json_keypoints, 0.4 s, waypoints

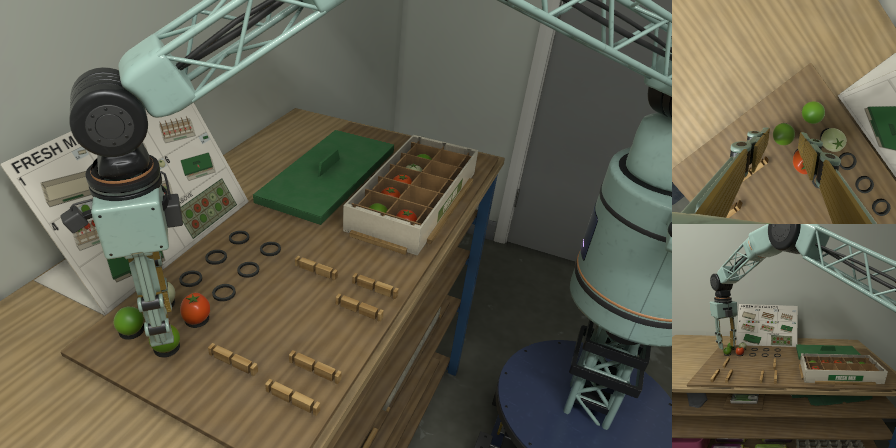R 694 777 86, 0 0 -100, 71 -71 0, 58. Base. Camera 161 1184 695, 39 -72 -58, -88 -48 1
{"arm": {"points": [693.8, 777.4, 205.9, 666.3, 805.1, 85.9, 721.4, 749.9, 85.9]}, "base": [0.0, 0.0, 0.000]}

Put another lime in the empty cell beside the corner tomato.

{"arm": {"points": [694.1, 777.5, 191.3, 666.8, 805.2, 71.3, 721.8, 750.0, 71.3]}, "base": [-0.1, 0.0, 0.000]}
